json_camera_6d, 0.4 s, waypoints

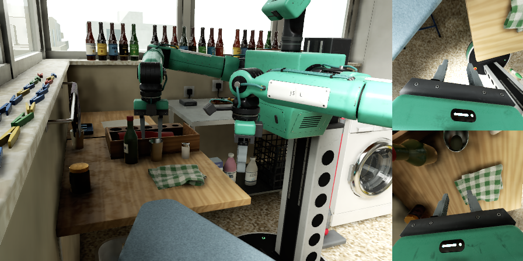R -152 15 1033, -3 96 28, 99 -1 15, 44. L 117 85 788, -4 96 28, 12 -28 95, 46. Camera 450, 3 -96 -28
{"right": {"position": [-0.152, 0.015, 1.033], "rotation": [-0.148, -0.283, 0.948, 0.988, -0.014, 0.151], "gripper": 0.044}, "left": {"position": [0.117, 0.085, 0.788], "rotation": [-0.992, -0.070, 0.102, 0.118, -0.278, 0.953], "gripper": 0.046}}

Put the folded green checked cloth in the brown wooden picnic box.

{"right": {"position": [-0.171, 0.015, 1.026], "rotation": [0.166, -0.275, 0.947, 0.986, 0.076, -0.150], "gripper": 0.048}, "left": {"position": [0.115, 0.088, 0.814], "rotation": [-0.999, -0.036, -0.011, 0.000, -0.285, 0.959], "gripper": 0.046}}
